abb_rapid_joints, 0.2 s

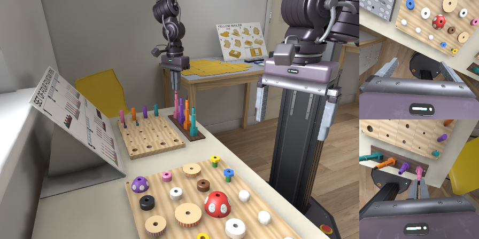R joints 30 86 -82 115 -42 -23 106, 245 -376 860, 0 0 -100, 4 -100 0, 5. L joints -4 -6 -4 106 -26 -104 29, 419 143 928, 0 0 -100, 0 -100 0, 110. Torso joints 875. Camera 856 304 1133, -61 -67 -42, -73 69 -3
T_ROB_R: MoveAbsJ [30.0,86.3,-82.2,115.4,-41.6,-22.9,106.1], vmax, fine, tool0;
T_ROB_R: g_MoveTo 5.4;
T_ROB_L: MoveAbsJ [-3.5,-6.0,-3.8,105.8,-26.4,-104.0,29.2], vmax, fine, tool0;
T_ROB_L: g_MoveTo 110.0;
Set_torso [874.6];

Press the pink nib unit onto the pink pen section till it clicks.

T_ROB_R: MoveAbsJ [29.1,84.3,-82.8,112.6,-39.7,-23.0,104.7], vmax, fine, tool0;
T_ROB_R: g_MoveTo 0.5;
T_ROB_L: MoveAbsJ [-3.4,-5.9,-4.0,105.6,-26.4,-104.1,29.4], vmax, fine, tool0;
